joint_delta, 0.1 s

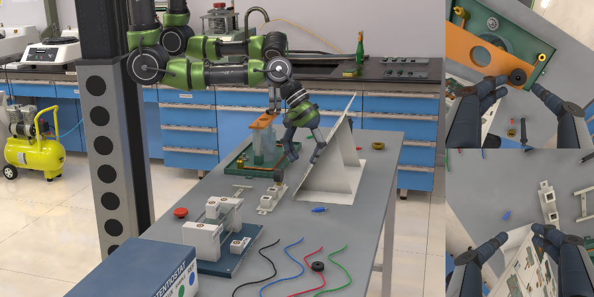R joints -5 -6 96 -23 -57 -143, 487 -219 151, 0 0 -100, -91 42 0, 38, tips 0 -28 145, 12 27 146, -12 27 147. L joints -10 -12 104 -39 -105 -76, 369 238 166, 0 0 -100, -19 98 0, 38, tips 0 28 146, 12 -28 147, -12 -27 147. Torso joints 799. Base. Camera 541 -1614 651, -18 93 -32, 98 17 -5

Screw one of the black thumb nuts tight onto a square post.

R500499501500500500501t500500500i500500500m500500500 L503446544500510505499t500499499i500500500m500500500 B500500500
